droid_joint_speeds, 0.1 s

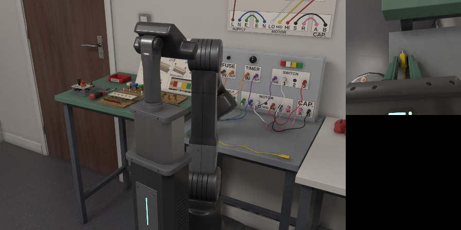R joints -25 10 107 52 59 -99, 329 247 18, -9 70 -71, 99 13 0, 21. Torso joints 217. Base. Camera -795 -580 671, 71 59 -38, 63 -78 -2

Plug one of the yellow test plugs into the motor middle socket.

[0.00, 0.00, 0.00, 0.00, 0.00, 0.00, 1.00, 0.000, 0.000, 0.000, 0.00]
